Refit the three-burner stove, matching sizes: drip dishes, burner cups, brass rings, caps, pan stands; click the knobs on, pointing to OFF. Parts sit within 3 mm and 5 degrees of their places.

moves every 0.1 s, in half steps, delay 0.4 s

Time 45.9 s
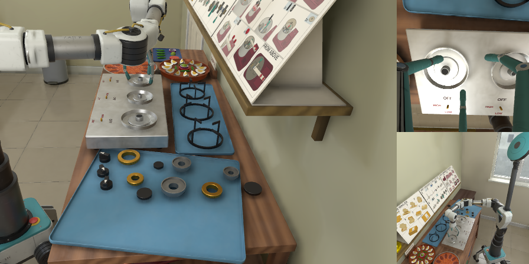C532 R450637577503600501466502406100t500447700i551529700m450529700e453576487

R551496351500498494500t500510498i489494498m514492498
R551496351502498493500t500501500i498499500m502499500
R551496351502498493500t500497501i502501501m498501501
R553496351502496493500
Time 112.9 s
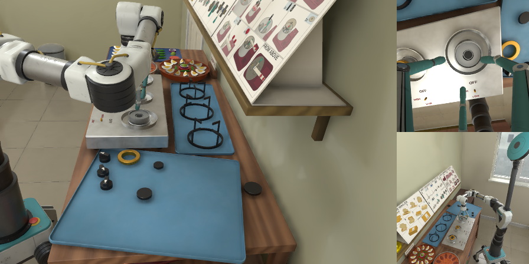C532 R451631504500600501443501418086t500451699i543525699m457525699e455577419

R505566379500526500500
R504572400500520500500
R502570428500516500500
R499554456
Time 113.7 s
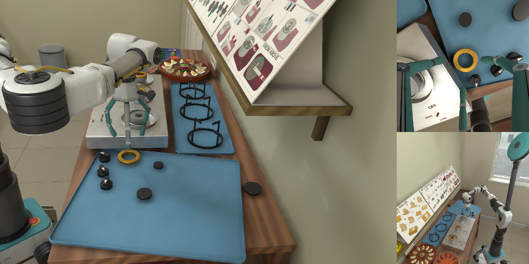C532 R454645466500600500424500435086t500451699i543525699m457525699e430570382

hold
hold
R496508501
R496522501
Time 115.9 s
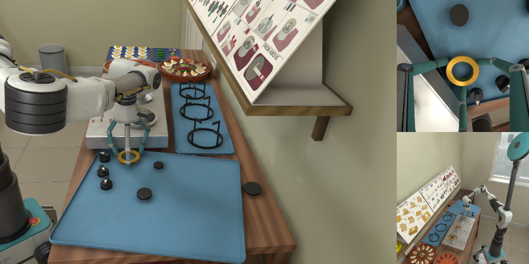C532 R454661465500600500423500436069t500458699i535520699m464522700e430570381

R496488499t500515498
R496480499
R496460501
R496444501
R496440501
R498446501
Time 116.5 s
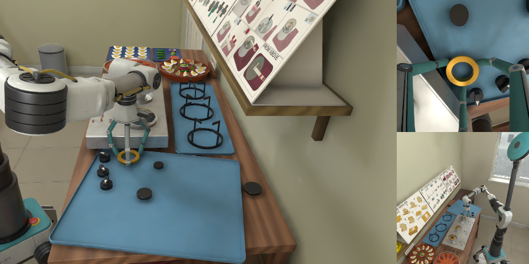C532 R454661465500600500423500436068t500460699i534520699m464521699e430570381

R497464499
R498478501
Rm520485495
hold
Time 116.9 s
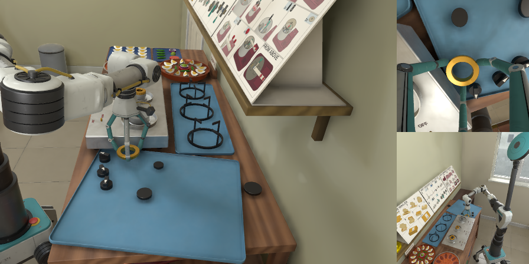C532 R454655465500600500423500436068t500459699i534520699m464521699e429569380

hold
hold
R497482503500502500500
R497464503500504500500
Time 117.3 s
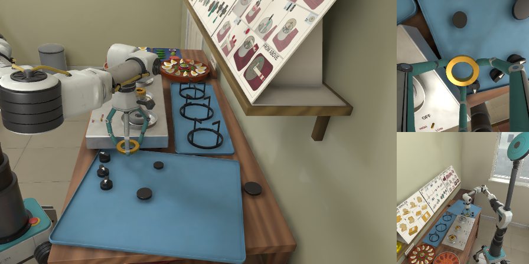C532 R454651465500600500423500436068t500459699i534520699m464521699e428569380

R499434509500508500500
R499412515500510500500
R499400530500516500500
R499402544500520500500
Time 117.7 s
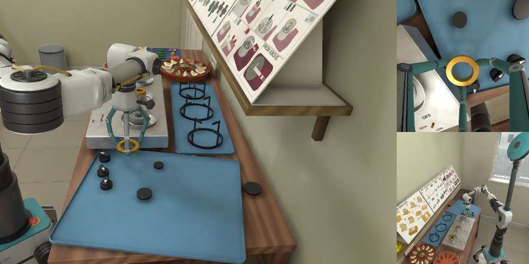C532 R454650465500600500423500437068t500459699i534520699m464521699e428569380

R502426565500526500500
R505456580500530500500
R504484578500528500500
R502500566500524500500
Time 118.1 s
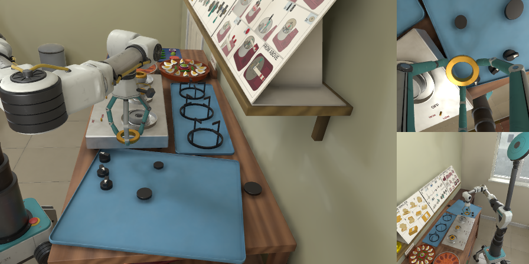C532 R454641466500600500420500440068t500459699i534520699m464521699e430569381

R499504542
hold
hold
R499498503499502498500
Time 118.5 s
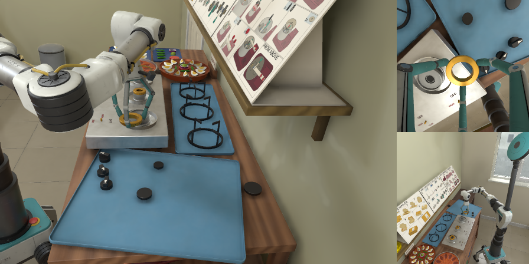C532 R455631475500600500413500451068t500459699i533520699m464521699e439573391

hold
hold
hold
R497496511e504496505
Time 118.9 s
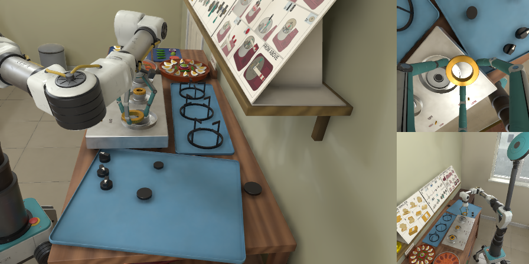C532 R455632482500600500409500458068t500459699i533520699m464521699e443575396

R498496526e512498519
R499498549e526504542
R500500567e536510560
R502502579
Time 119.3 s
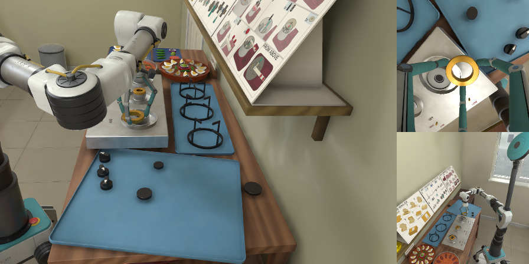C532 R456632482500600500409500459068t500459699i533520699m464521699e443575396

R503504583
R503510575
R500518561
R498526539
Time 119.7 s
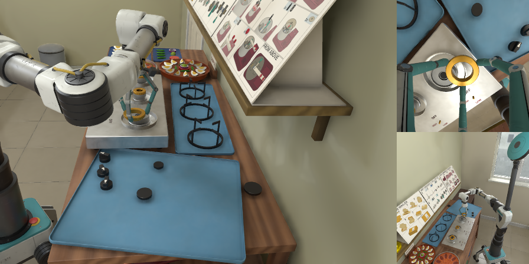C532 R456632487500600500409500459068t500459699i534520699m464521699e446575402

R498530521
R499526509
R497518503
hold
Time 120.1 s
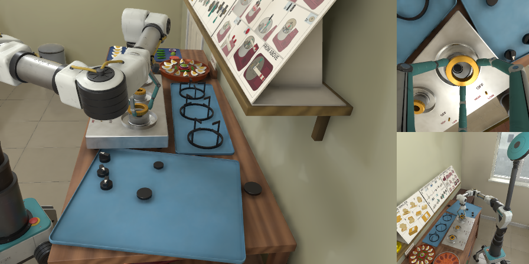C532 R457634499500600500409500459068t500459699i533520699m464521699e452578413

hold
hold
hold
R498498501t500511499i487492498m515488497
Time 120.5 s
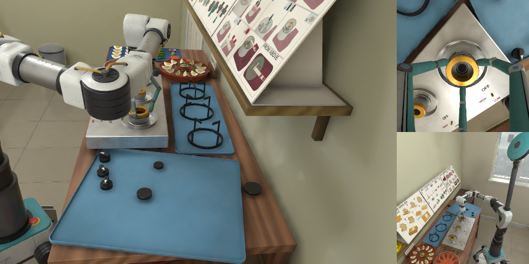C532 R457639502500600500409500459068t500459699i533520699m464521699e453580415

Rt500504499i496497499m505496499
Rt500499500i501500500m500501500
Rt500499500i501501500m499501500
Rt500499500i502501500m499501500
Rt500498500i502501500m498501500
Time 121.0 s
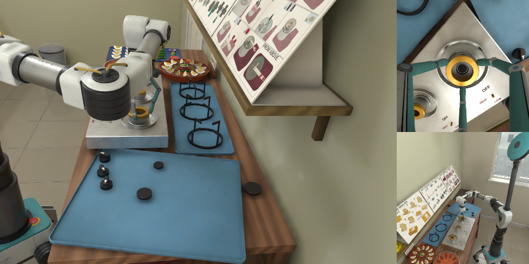C532 R457639502500600500409500459068t500459699i534520699m464520699e453580415

Rt500495500i506504500m495503500
Rt500494500i506504500
hold
hold
R496496499
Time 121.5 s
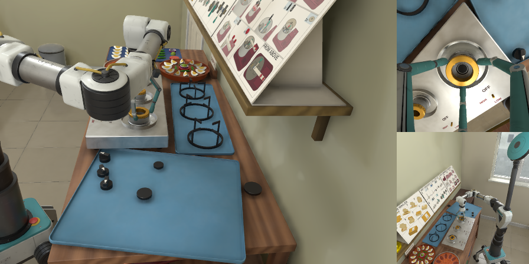C532 R457639502500600500409500459073t500456699i536521699m462522699e453580415

R496486499
R499474496
R507460481
R518450458t500503501i498498501m502499500
R533454425t500509501i493495501m507496500
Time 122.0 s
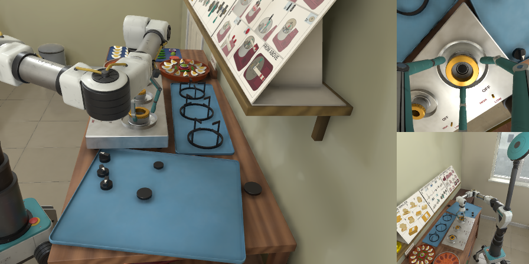C532 R457639502500600500409500459085t500451699i542524699m457525699e453580415

R548464394t500512500i490494500m510494500
R558480372t500512500i489494500m510494500
R563494362t500511500i490494500m510494500
R564512360t500503500i496498500m504498500
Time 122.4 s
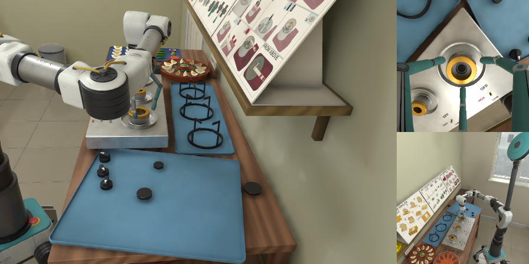C532 R458635500500600500409500459084t500451699i541524699m458525699e452578413

R564532364t500509498i489494498m511494498
R557556377t500502500i498499500m503498500
R548576394t500505499i495497499m505497499
R534580422t500498501i503502501m498501501
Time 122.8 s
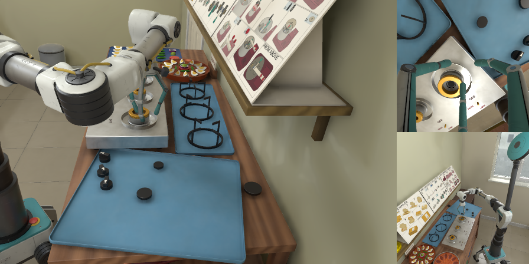C532 R466631483500600500409500459055t500466700i529517700m469518699e444574398

R522572449
R510548472
hold
R498508494500500500500i501500500
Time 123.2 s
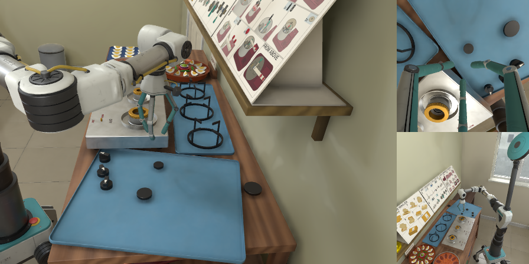C532 R476638464500600500409500459042t500472699i523513699m476514699e434571385

R497502499
hold
hold
hold
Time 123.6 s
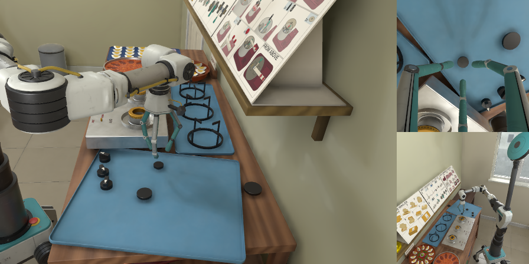C532 R479648457500600500409500459045t500471699i525515699m475514699e431569382

hold
R498508501
R498520501
R498538501
R499550503
R499552503
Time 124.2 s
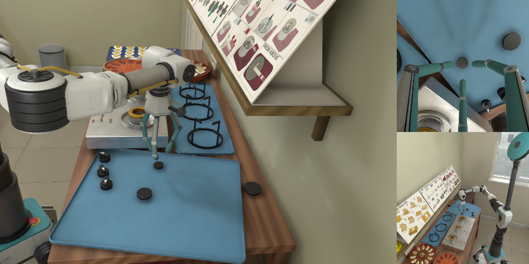C532 R479648457500600500409500459045t500471699i525514699m475514699e431569382

R496548501
R496534501
R496522501
R498512501
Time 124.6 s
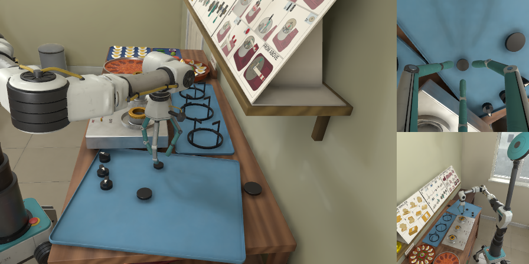C532 R479653457500600500409500459045t500471699i525514699m475514699e431570383

hold
hold
Rt500503500i498499500m502499500
Rt500508500i493496500m507496500
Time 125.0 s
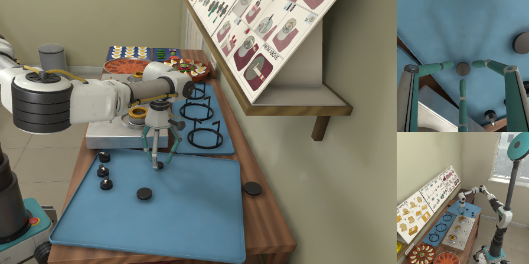C532 R479660457500600500409500459045t500471699i525514699m475514699e432571383

Rt500512500i490494500m510494500
Rt500502500i497499500m502499500
Rt500506498i492495497m508495497
Rt500511496i486492495m514492495
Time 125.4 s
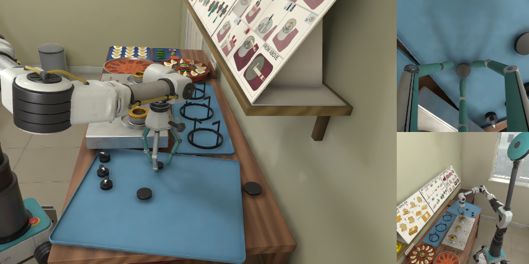C532 R480661457500600500409500459045t500471699i525514699m475514699e432571383

Rt500514496i483490494m517490494
hold
R496496499
R496490499
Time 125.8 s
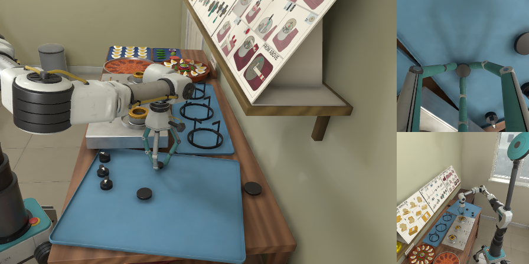C532 R480661457500600500409500459030t500479699i519511699m482510699e432571383

R496480499
R496460501
R496444501e496500495
R498440501e496500495
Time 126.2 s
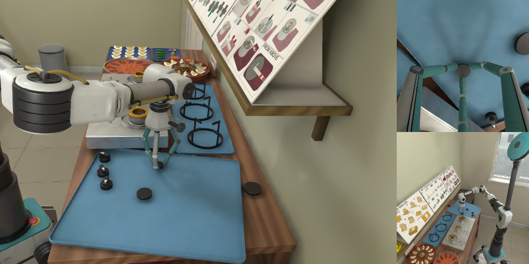C532 R479661457500600500409500459026t500481698i517510699m483510699e432571383

R498448501e499502496
R498464501e497500499
Re499502498
hold
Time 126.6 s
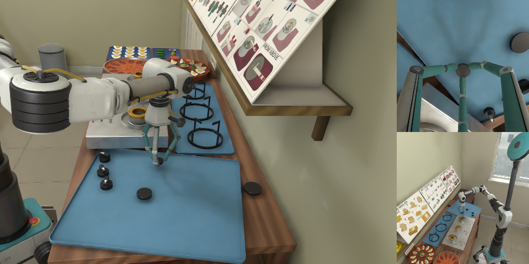C532 R479655457500600500409500459026t500481698i517510699m483510699e431570383

Ri483492494
hold
hold
R495478506
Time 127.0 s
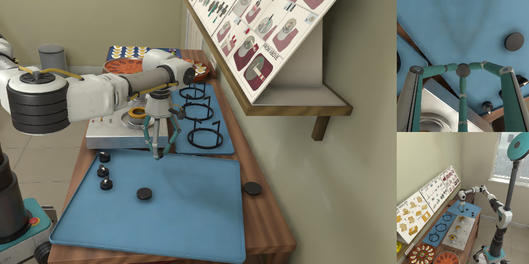C532 R479650457500600500409500459026t500481698i517510699m483510699e431570382

R492458515
R484430536
R478410562i484490494m517492494
R470408589
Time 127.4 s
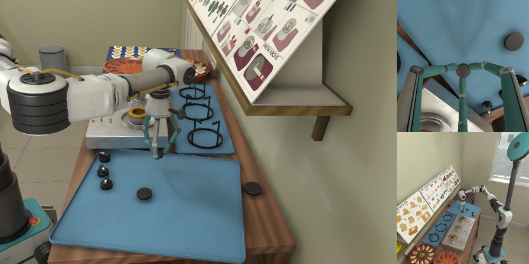C532 R479650457500600500409500459026t500481698i517511699m482510699e431571382

R462416611
R457434627
R453450637e571518599
R451468642e571516610
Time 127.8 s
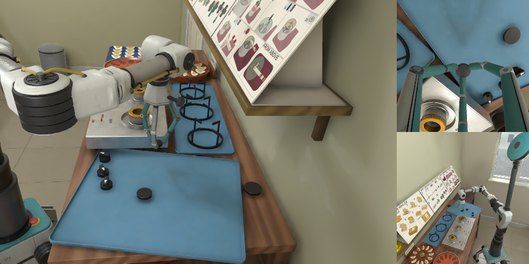C532 R478640463500600500409500459026t500481698i517510699m483510699e433571384

R451480644
R450490646i483492494m516490494
R450494646500498500500
R448496647
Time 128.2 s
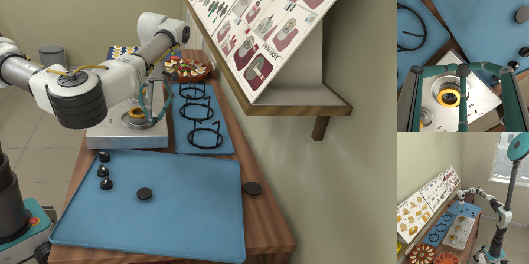C532 R472631482500600500409500459026t500481698i518510699m483511699e443575397

R448496647
R450496646
R451496642e524504633
R457498621e515492613
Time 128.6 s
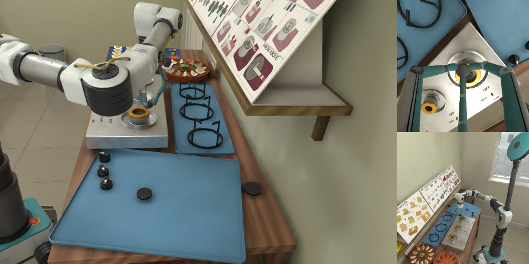C532 R465629504500600500409500458026t500481698i517510699m483510699e453577416

R467498593e508480579
R478496557e504480545
hold
Rt500511497m517492494
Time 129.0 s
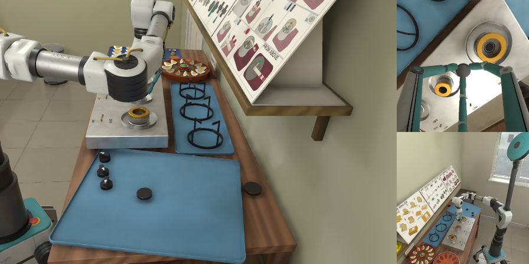C532 R457629526500600499409499458026t500481698i517511699m483510699e459579438

hold
hold
hold
R493498511
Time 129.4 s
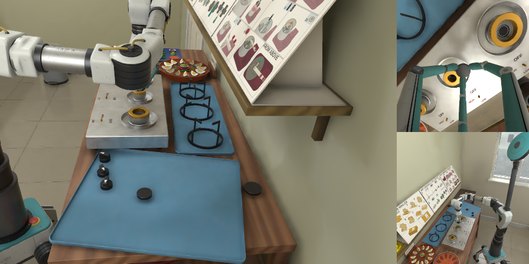C532 R454629535500600500409500458026t500481698i517511699m483510699e460576449

R488498523
R482502543
R478504557
R479512559499502498500
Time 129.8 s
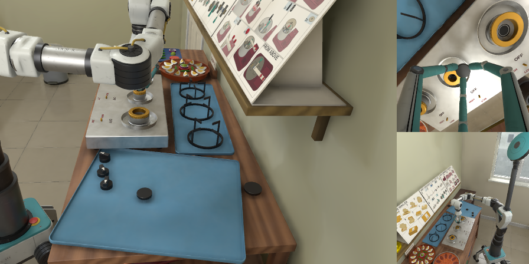C532 R454629535500600500409500458026t500481698i517510699m483510699e460576449

R481520552
R486526536
R490530520502500499500
R492526509
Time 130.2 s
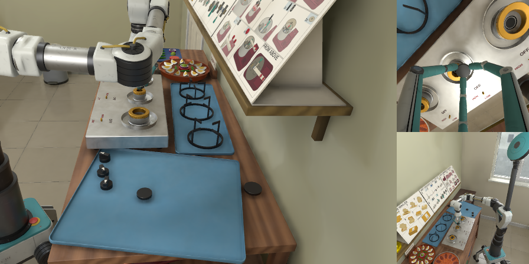C532 R453630540500600500409500458026t500481698i517510699m483510699e460576454

R495520504
R496510501
hold
hold
